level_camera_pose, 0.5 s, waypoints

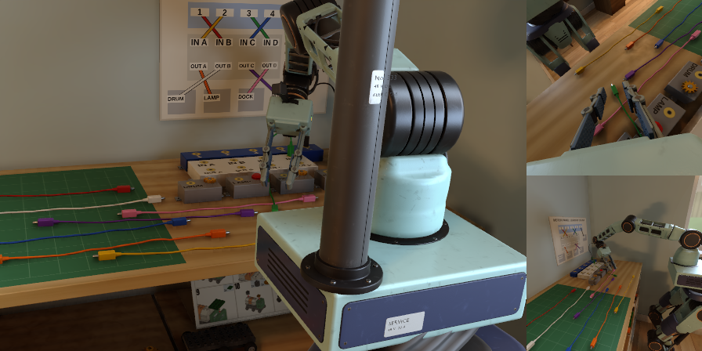R 54 433 1213, -15 68 -72, -98 0 20, 39. Base. Camera 501, 2 34 94, 100 -6 0
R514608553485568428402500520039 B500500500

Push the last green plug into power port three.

R513619548493568427400499509029
